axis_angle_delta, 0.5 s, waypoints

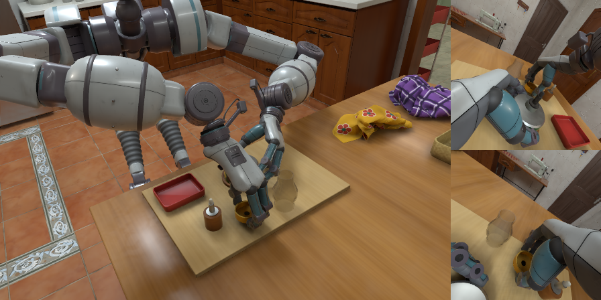R 796 93 859, 0 1 -100, 98 18 0, 49, tips 22 22 153, 34 91 155, 9 91 154. L 658 149 866, 17 -87 -47, -98 -19 -1, 84, tips 22 -7 153, 30 -111 155, 6 -111 154. Base. Camera 1278 -120 1388, -77 28 -57, 38 92 -7

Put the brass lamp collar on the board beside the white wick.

right position: 0.1 0.1 2.1; rotation: -0.01 0.13 0.99 0.2; gripper: 5.4; thumb: 0.0 0.0 0.0; index: 0.0 0.0 0.0; middle: 0.0 0.2 0.0
left position: 0.0 0.0 -0.1; rotation: 0.21 0.84 -0.51 0.1; gripper: 6.9; thumb: -0.3 -1.7 0.0; index: 0.0 1.1 0.0; middle: 0.0 0.7 -0.1
base: 0.0 0.0 0.0
